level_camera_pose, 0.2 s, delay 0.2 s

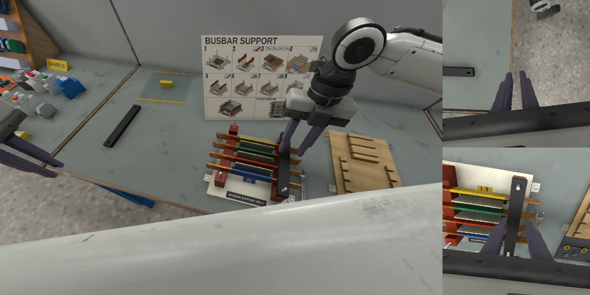R 201 376 229, -4 99 -16, 97 0 -25, 41. L -415 346 155, 0 100 -1, -5 -1 -100, 16. Base. Camera 473, 0 85 53, 100 0 0
R550594307496599484597500475041 L396587289500600499495499400016 B500500500

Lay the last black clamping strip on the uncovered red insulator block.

R572587306498600493597500475041 L399595314500600500545500411047
